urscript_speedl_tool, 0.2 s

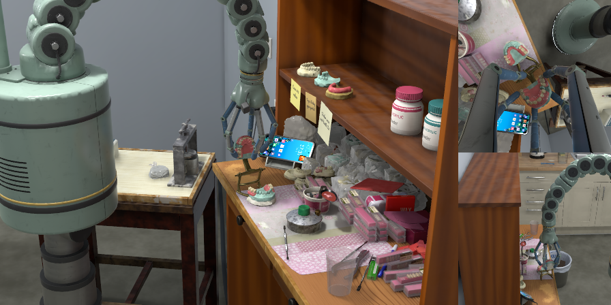R 40 718 1706, -6 99 10, -45 -12 89, 66, tips 0 -39 191, 38 -12 192, 23 32 191, -24 32 192, -39 -13 192. Camera 835, 0 39 92, 100 1 0

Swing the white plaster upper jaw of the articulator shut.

speedl(in_tool([0.003, -0.055, -0.034, -0.38, 0.01, 0.00]), a=5)
rq_move(163)
set_thumb([0.000, 0.000, 0.000])
set_index([0.000, 0.000, 0.000])
set_middle([0.000, 0.000, 0.000])
set_ring([0.000, 0.000, 0.000])
set_little([0.000, 0.000, 0.000])
